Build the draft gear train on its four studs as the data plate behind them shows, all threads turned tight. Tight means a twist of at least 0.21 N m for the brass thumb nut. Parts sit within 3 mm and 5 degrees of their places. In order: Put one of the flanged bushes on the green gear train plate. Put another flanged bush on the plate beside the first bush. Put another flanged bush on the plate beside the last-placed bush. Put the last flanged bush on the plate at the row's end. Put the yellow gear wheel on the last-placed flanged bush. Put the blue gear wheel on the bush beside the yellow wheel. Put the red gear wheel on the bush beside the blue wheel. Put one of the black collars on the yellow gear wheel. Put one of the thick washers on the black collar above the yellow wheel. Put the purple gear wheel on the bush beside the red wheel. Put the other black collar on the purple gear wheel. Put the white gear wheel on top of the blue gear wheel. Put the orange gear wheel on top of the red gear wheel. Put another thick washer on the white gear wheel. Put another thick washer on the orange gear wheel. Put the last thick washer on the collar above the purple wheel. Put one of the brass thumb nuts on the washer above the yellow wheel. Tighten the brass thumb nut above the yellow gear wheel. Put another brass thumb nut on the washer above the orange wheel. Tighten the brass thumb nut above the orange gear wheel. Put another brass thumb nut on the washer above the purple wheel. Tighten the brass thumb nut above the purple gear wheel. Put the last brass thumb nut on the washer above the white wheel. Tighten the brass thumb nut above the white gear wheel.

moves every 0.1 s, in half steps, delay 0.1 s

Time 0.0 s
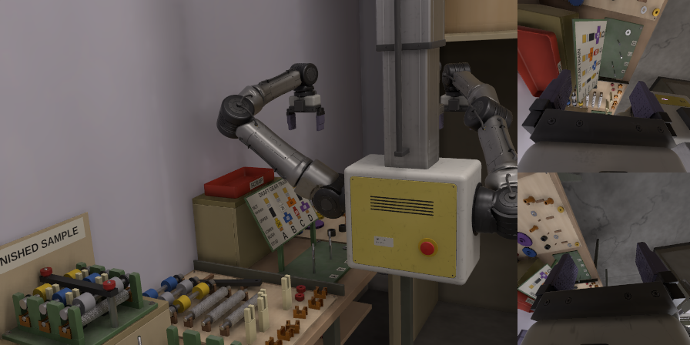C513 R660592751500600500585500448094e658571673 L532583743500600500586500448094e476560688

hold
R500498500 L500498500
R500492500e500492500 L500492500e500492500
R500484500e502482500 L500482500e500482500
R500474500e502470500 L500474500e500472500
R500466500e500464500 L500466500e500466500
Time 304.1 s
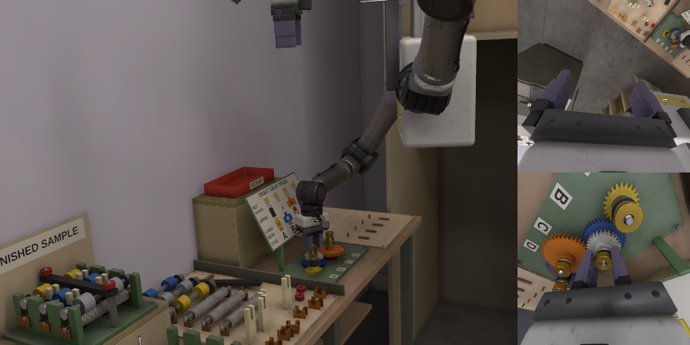C513 R530671699500600500405500470025e582616761 L513508557500600500517500598094e585485525

R500500498498616500500
R500498498498616500500
R500498498498616500500
R500498498498616500500
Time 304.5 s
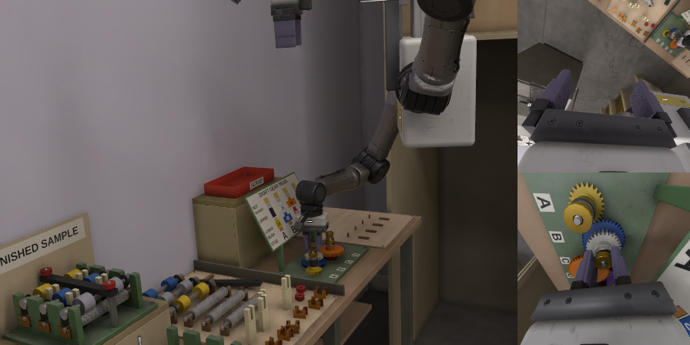C513 R530671699500600500413499549025e590623754 L513508557500600500517500599094e585485525

R500498498498618500500
R500498498498618500500
R500498498498616500500
R500498498498616500500
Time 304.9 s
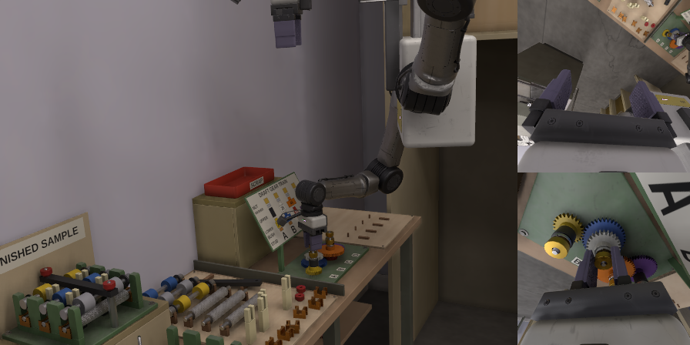C513 R530671699500600500476500597025e599629742 L513508557500600500517500599094e585485525

R500498498498616500500
R500498498498618500500
R500498498498618500500
R500498498498618500500
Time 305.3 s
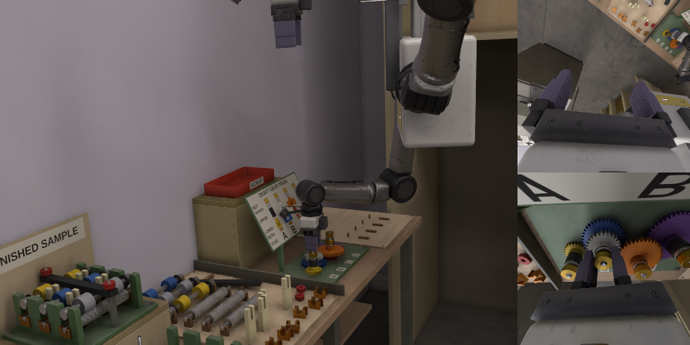C513 R530671699500600500555500584025e606633726 L513508557500600500517500599094e585485525

R500498498498616502500
R500498498498616502500
R500498498498614502500
R500498498498598500500
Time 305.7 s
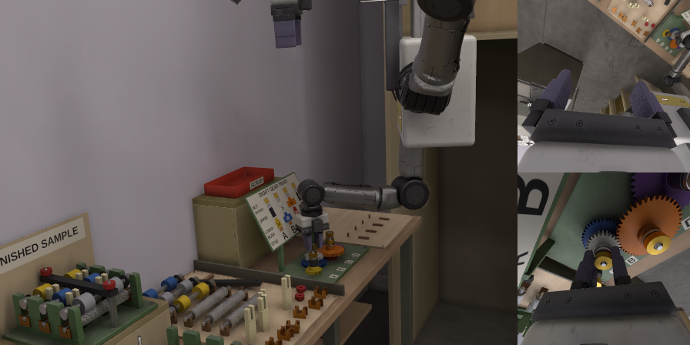C513 R530671699500600500598500518025e611633706 L513508557500600500517500599094e585485525

R500498498498578500500e506492440
R500498498498546500500
hold
hold
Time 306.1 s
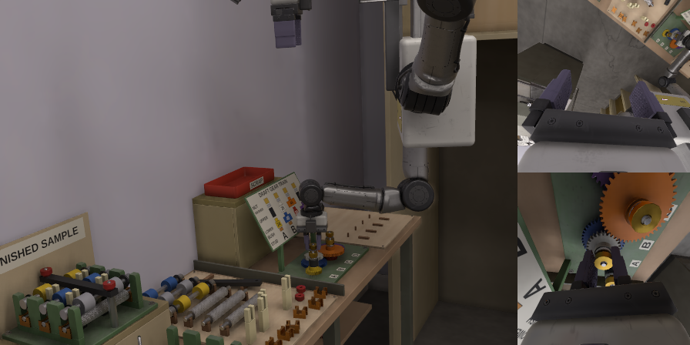C513 R530671699500600500598500482025e611632698 L513508557500600500517500598094e585485525

R500498498500500502511
hold
hold
R500498498498500500500
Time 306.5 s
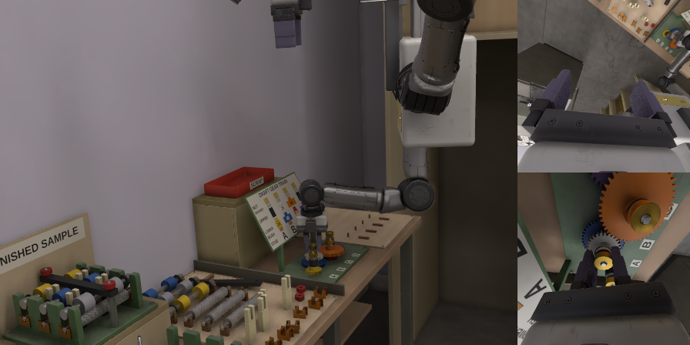C513 R530671698500600500598500482035e612632698 L513508557500600500517500599094e585485525

hold
R500502502
R500502502500492500500
R500500500500454500500
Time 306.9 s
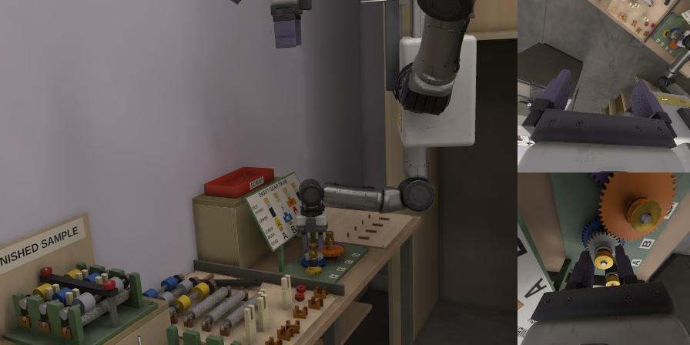C513 R530671698500600500599500483036e612632699 L513508557500600500517500599094e585485525

R500498500500412500500
R498500502500390502500
R498500502500386502500e485506598
R500500500500384500500
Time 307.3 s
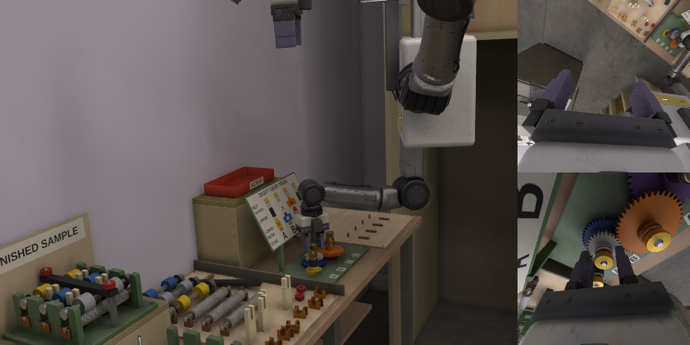C513 R530671698499600500586501551036e610634715 L513508557500600500517500599094e585485525

R500500500500386500500
R500500500500386500500
R500500500500384500500
R498500500500384500500
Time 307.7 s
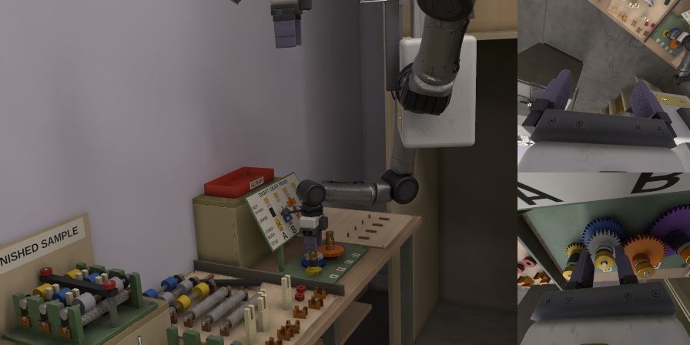C513 R530671698499600500522500598036e604632733 L513508557500600500517500599094e585485525

R498500500500386500500
R500500500500386500500
R500498500500386500500
R500498500500384500500
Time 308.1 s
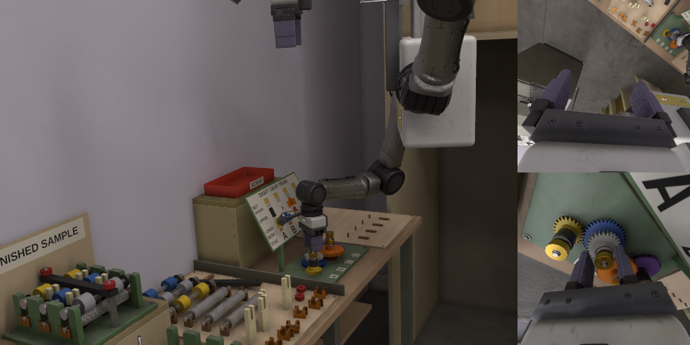C513 R530671698499600500444500583036e596627747 L513508557500600500517500599094e585485525

R500500500500384500500
R500500500500386500500
R500500500500386500500
R498498500500386500500
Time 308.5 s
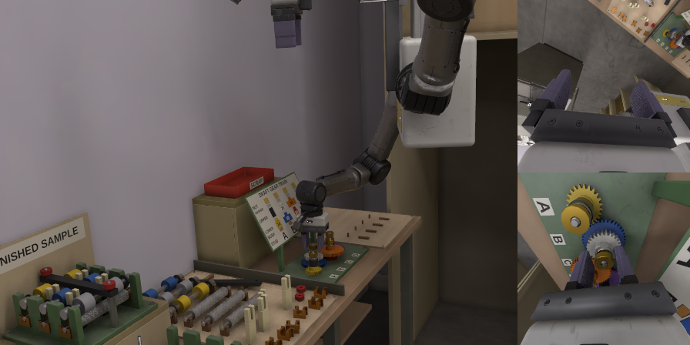C513 R530671698499600500401499516036e586620757 L513508557500600500517500599094e585485525

R500500500500388500500
R500500500500402500500
R500500500500424500500
R500500500500456500500
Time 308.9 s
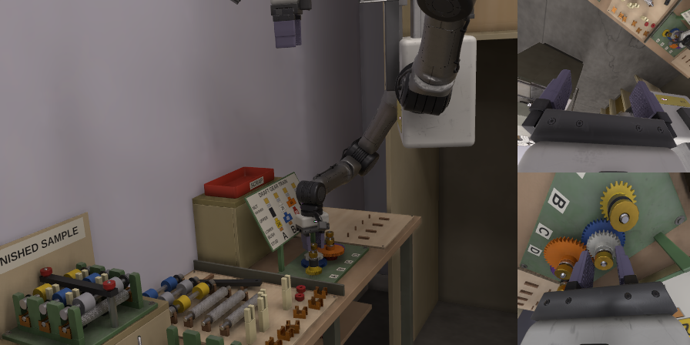C513 R530671699499600500414499449036e579614763 L513508557500600500517500599094e585485525

R500500500
hold
R500500498500500500464
hold
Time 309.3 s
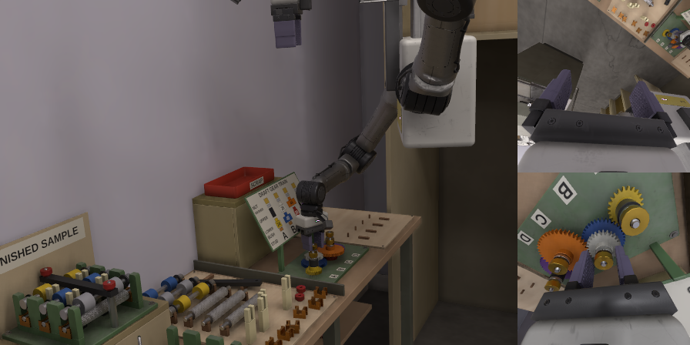C513 R530671698499600500418499443036e578613764 L513508557500600500517500599094e585485525

hold
hold
hold
hold
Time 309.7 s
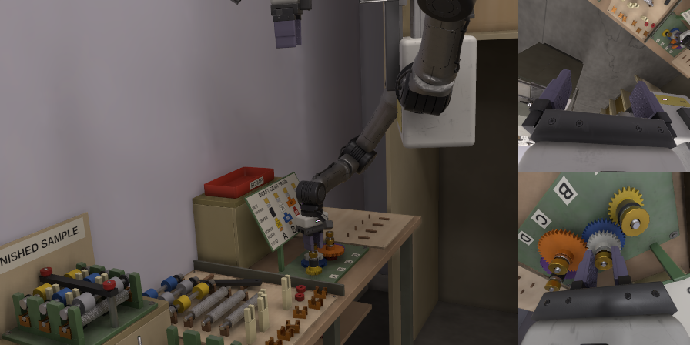C513 R530671698500600500418500443025e578613763 L513508557500600500517500599094e585485525

R498500500500508500500
R498500500500546500500
R498500500500588500500
R498500500500612500500
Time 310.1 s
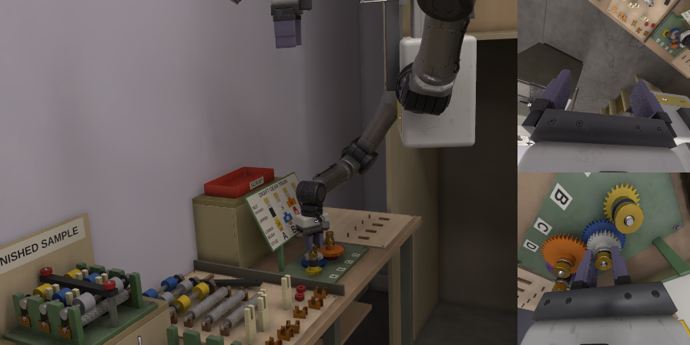C513 R530671698500600500404500471025e581616761 L513508557500600500517500599094e585485525

R498500500498614500500
R498500500498614500500
R500500500498616500500
R500498500498616500500
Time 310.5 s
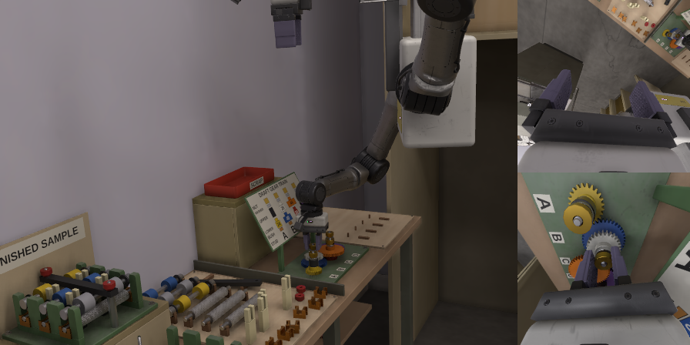C513 R530671698500600500413500549025e590623754 L513508557500600500517500599094e585485525

R500498500498616500500
R500498500498614500500
R500500500498616500500
R500500500498616500500
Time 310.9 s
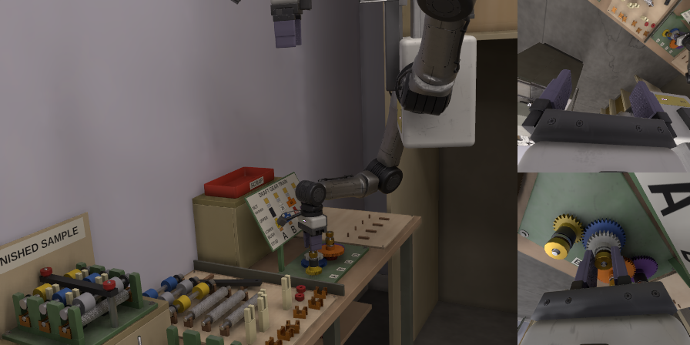C513 R530671699500600500477500597025e599629742 L513508557500600500517500599094e585485525

R500500500498614500500
R500500498498614500500
R500500498498616500500
R500500498498616500500
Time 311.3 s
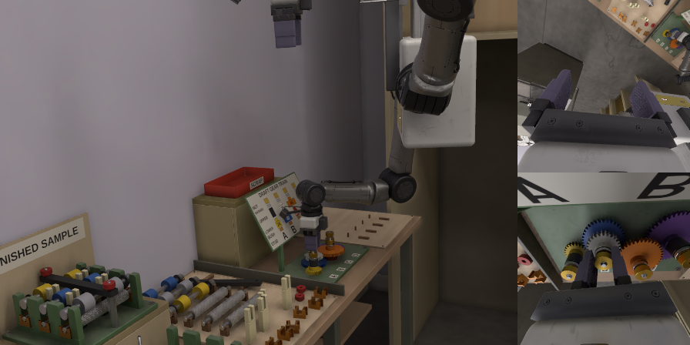C513 R530672699500600500555500583025e606633726 L513508557500600500517500599094e585485525

R500500498498614500500
R500498498498614500500
R500498498498612500500
R500498498498598500500
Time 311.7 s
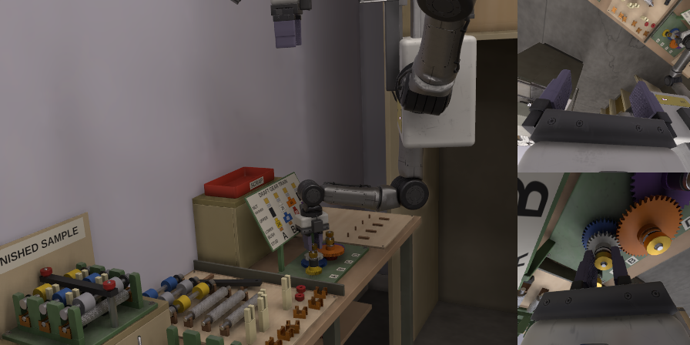C513 R530672699500600500598500518025e611634707 L513508557500600500517500599094e585485525

R500500498498576502500
R500500498498542502500
R500500498498516500500
hold
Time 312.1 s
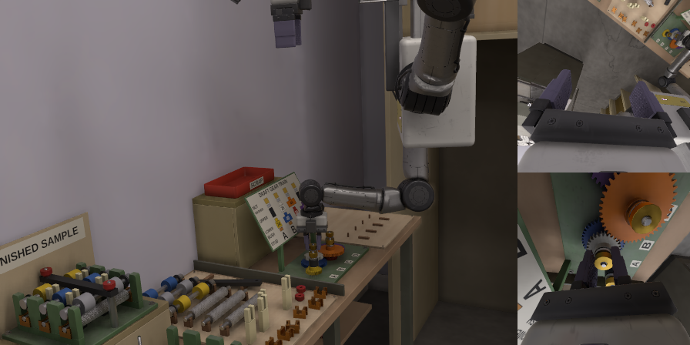C513 R530672699500600500598500482025e611632698 L513508557500600500517500599094e585485525

hold
R500498498500498500511
hold
hold
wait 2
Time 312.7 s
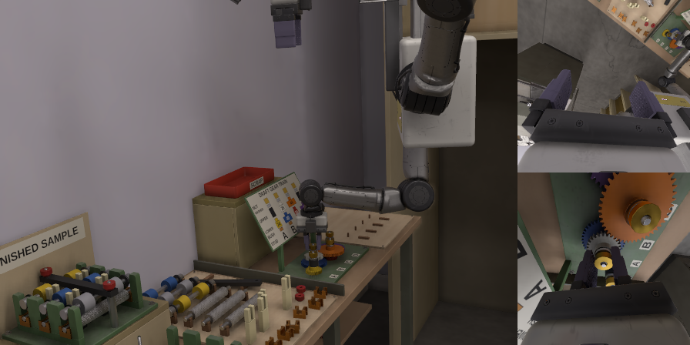C513 R530671699500600500598500482034e611632698 L513508557500600500517500599094e585485525

hold
R500500500500492502500
R500500500500454502500e500506545
R500502500500414500500
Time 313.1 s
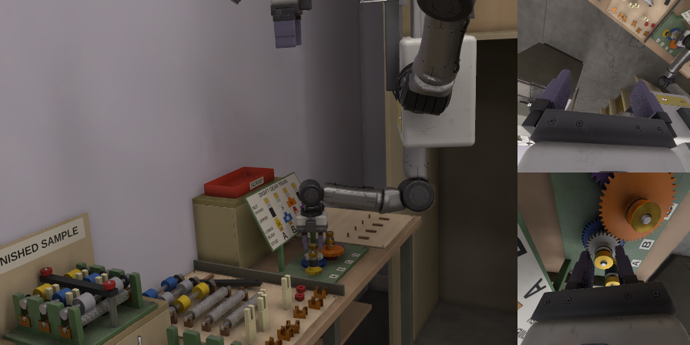C513 R530671698499600500599501487036e612633701 L513508557500600500517500599094e585485525

R499500504500390500500
R498500502500384500500
R500500500500384500500e479500599
R500500500500384500500
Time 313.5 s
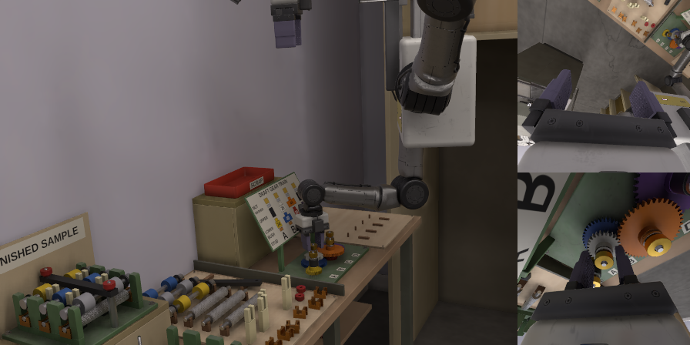C513 R530671698499600500581500559036e608634720 L513508557500600500517500599094e585485525

R500500500500386500500
R500500500500386500500
R500500500500384500500
R498500500500386500500
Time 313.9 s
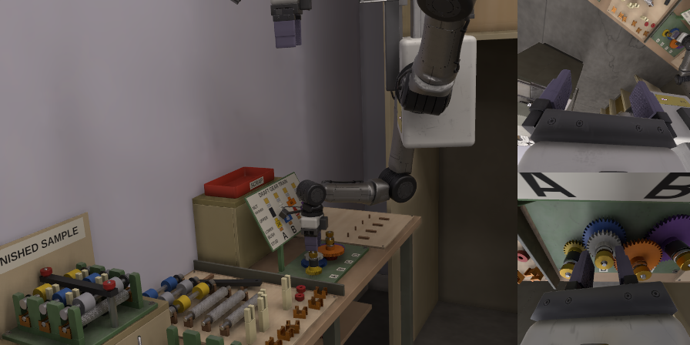C513 R530672698499600500512500599036e602631737 L513508557500600500517500599094e585485525

R498500500500386498500
R500500500500386498500
R500500500500384500500
R500498500500384500500
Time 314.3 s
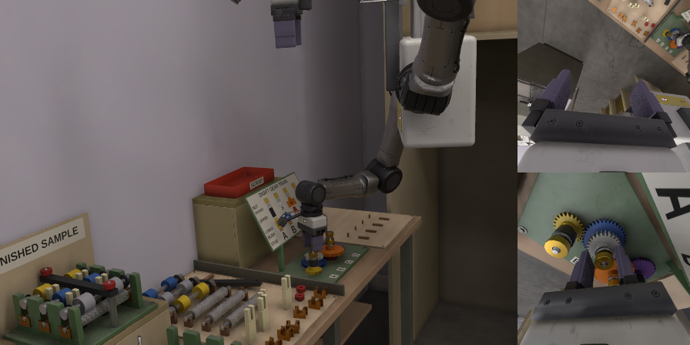C513 R530672698500600500436500577036e593625751 L513508557500600500517500599094e585485525

R500498500500384500500
R500500500500386500500
R500500500500386500500
R500500500500388500500
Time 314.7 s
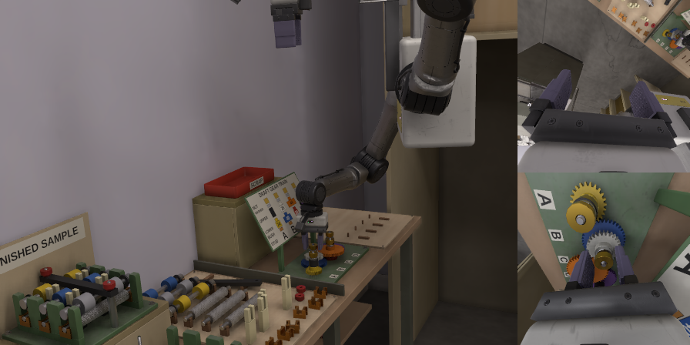C513 R530672699499600500400499506036e584618760 L513508557500600500517500599094e585485525

R498500500500402500500
R500500500500424500500
R500500500500456500500
hold
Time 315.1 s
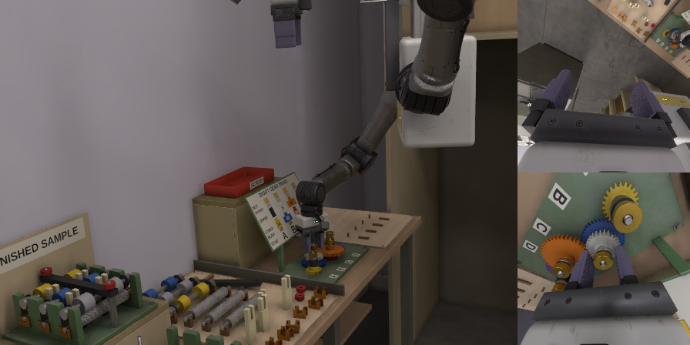C513 R530672699499600500416499445036e578613764 L513508557500600500517500599094e585485525

hold
R500500498500502500464
hold
hold
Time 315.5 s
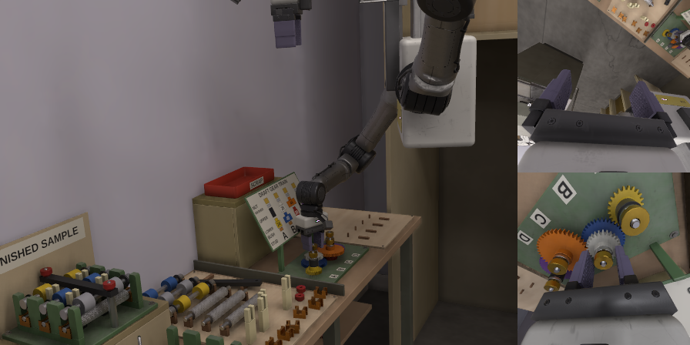C513 R530672698499600500418499443036e578613764 L513508557500600500517500599094e585485525

hold
hold
hold
R500500500500506500500
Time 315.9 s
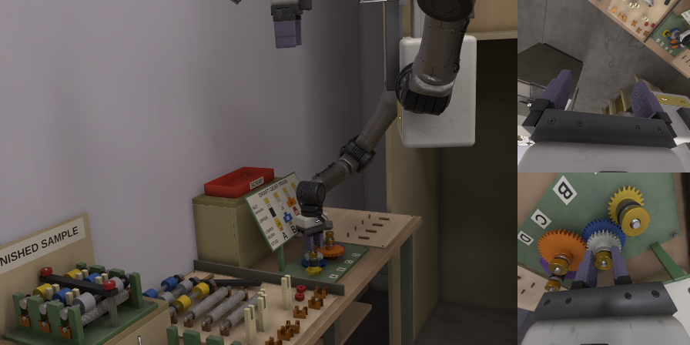C513 R530672699499600500418500443025e578613764 L513508557500600500517500598094e585485525

R500500498498542500500
R500500498498582500500
R500500498498602500500
R500500498498606500500
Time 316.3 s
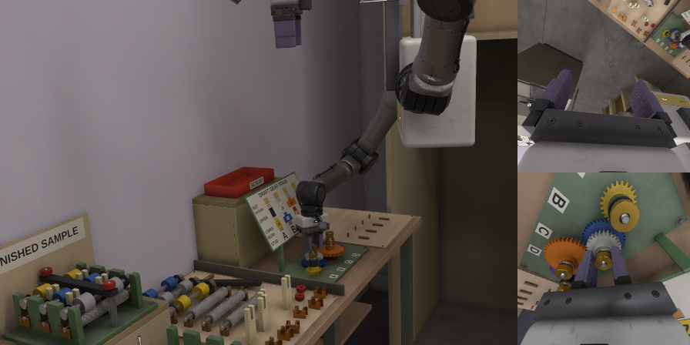C513 R530672699500600500403500477025e582617760 L513508557500600500517500599094e585485525

R500500498498608500500
R500500498498610500500
R500500498498608500500
R500500498498608500500
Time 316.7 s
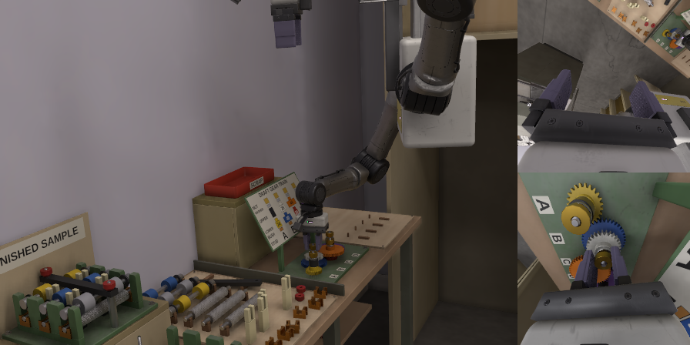C513 R530672699500600501414500551025e591623753 L513508557500600500517500599094e585485525

R500500498498608500500
R500500498498608500500
R500500498498608500500
R500500498498608502500
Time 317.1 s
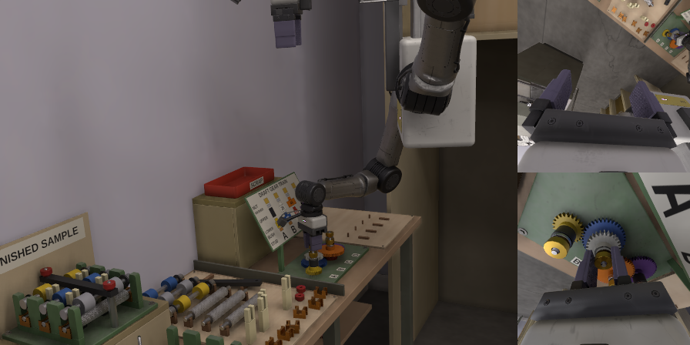C513 R530672699500600500473500596025e599629742 L513508557500600500517500599094e585485525

R500500498498608502500
R500500498498606500500
R500500498498608500500
R500500498498604500500
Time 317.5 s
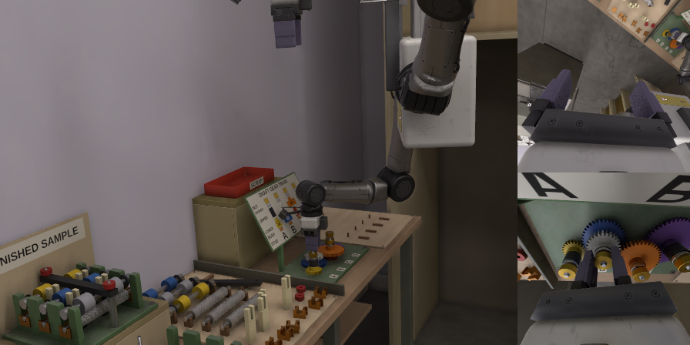C513 R530672699500600500546500589025e606633727 L513508557500600500517500599094e585485525

R500500498498588500500
R500500498498570500500
R500500498498554500500
R500500498500546500500
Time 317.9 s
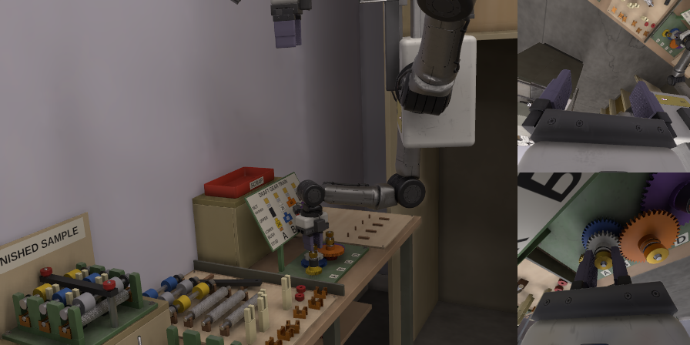C513 R530672699500600500587500549025e610634715 L513508557500600500517500599094e585485525

R500500498500538500500
R500500500500530500500
R498500500500518502500
hold
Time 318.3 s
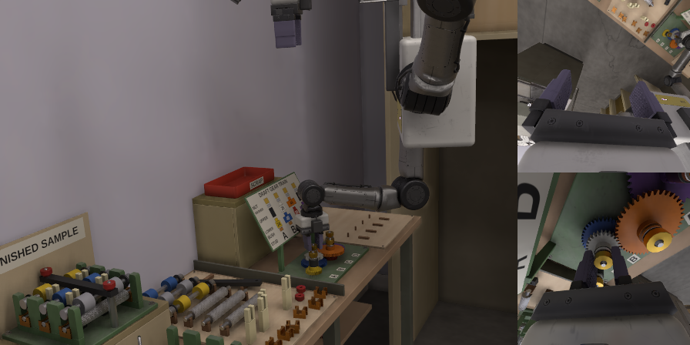C513 R530672698500600500596500528026e610634710 L513508557500600500517500599094e585485525

hold
hold
hold
R500500500500502500514
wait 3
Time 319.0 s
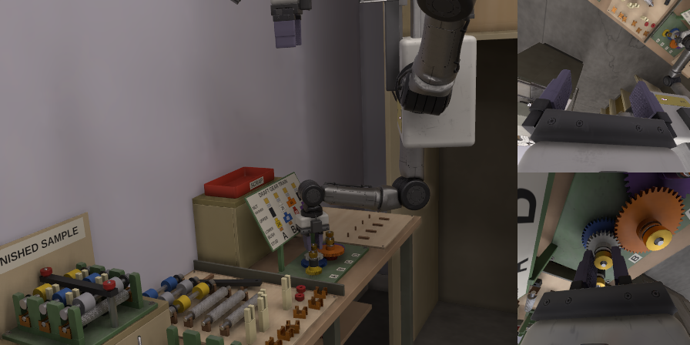C513 R530672698500600500596500527026e611634710 L513508557500600500517500599094e585485525

hold
hold
hold
hold
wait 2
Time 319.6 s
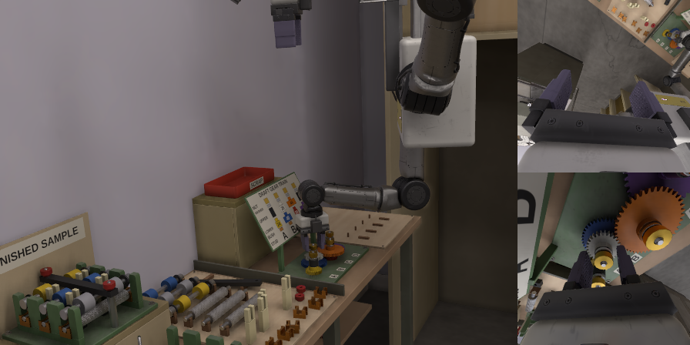C513 R530672698500600500596500526040e611634710 L513508557500600500517500599094e585485525

R500478500
R500456500
R500432502
R500422502500500500520
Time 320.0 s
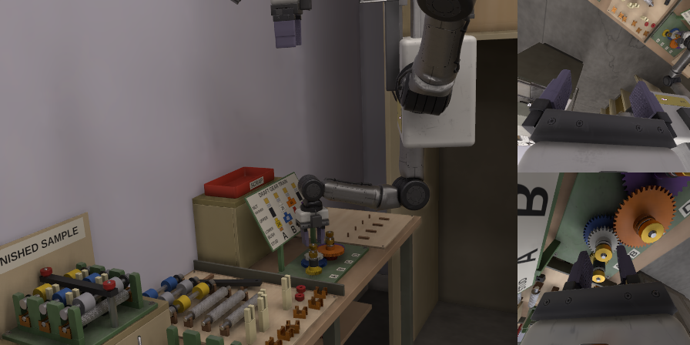C513 R530664699500600500596500526040e610634709 L513508557500600500517500599094e585485525

R501430506
R503450506
R503476506
R502492502
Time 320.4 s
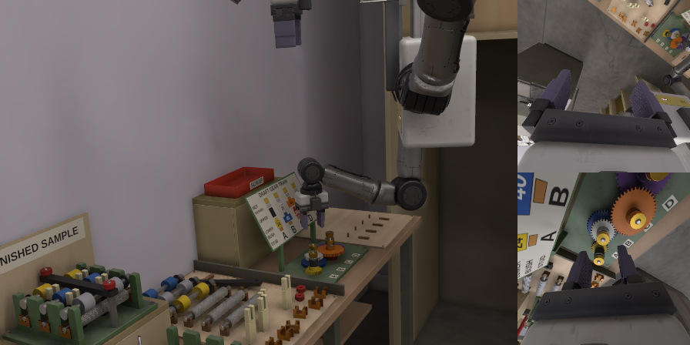C513 R531653700499600500596501526051e608634709 L513508557500600500517500599094e585485525

Re499500506
hold
hold
hold
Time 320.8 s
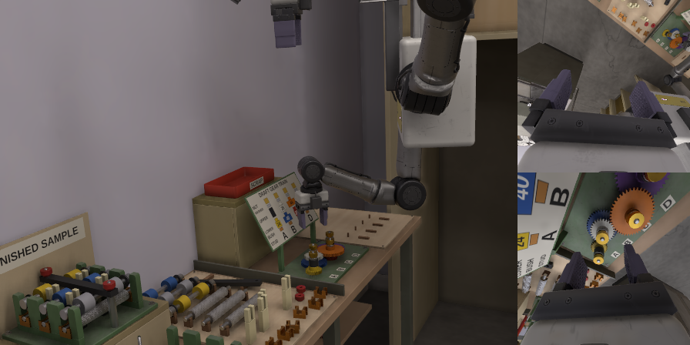C513 R531653700500600500596500526060e607634709 L513508557500600500517500599094e585485525

hold
R500490500e500490500 L500490500e500490500
R500476500e500474500 L500476500e500476500
R498458500e498460500 L500458500e500460500
R500448500e498454500 L500448500e500452502
R500444500e496454499 L500444500e501448504
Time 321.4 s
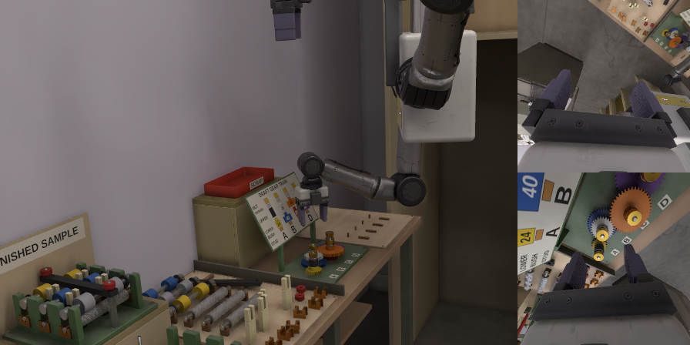C513 R531647700500600500596500526060e607627709 L513502557500600500517500599094e585478525

R500450500e498456498 L500450500e500452502
R500456500e500456500 L500456500e500456500
R500458500e500456502 L500458500e500458498
R500466500e502456502 L500466500e499460496
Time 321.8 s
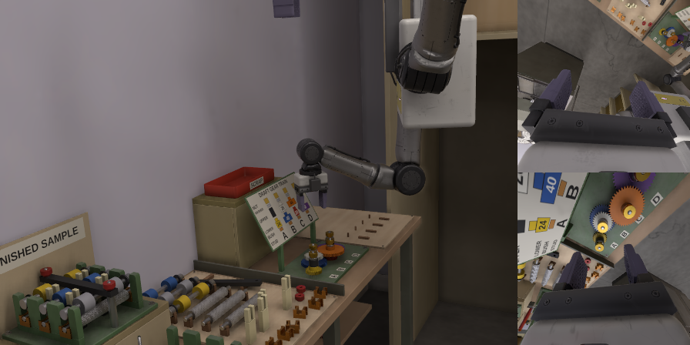C513 R531636700500600500596500526060e607618709 L513491557500600500517500598094e585468526

R500480500e504468501 L500480500e501474496
hold
hold
R500500500
